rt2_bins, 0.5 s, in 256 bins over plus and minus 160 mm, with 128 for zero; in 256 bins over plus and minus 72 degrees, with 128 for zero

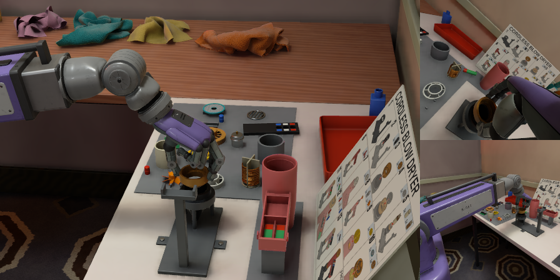R 663 156 113, 0 0 -100, 98 18 0, 48, tips 15 14 122, 24 77 123, 6 77 123, -8 29 64, -17 31 57. Base. Camera 1076 -865 795, -31 82 -49, 94 33 -4

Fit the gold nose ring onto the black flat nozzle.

0 129 128 118 127 128 128 163 127 128 128 128 128 128 128 128 128 128 128 128 128 128 128 128 128 128
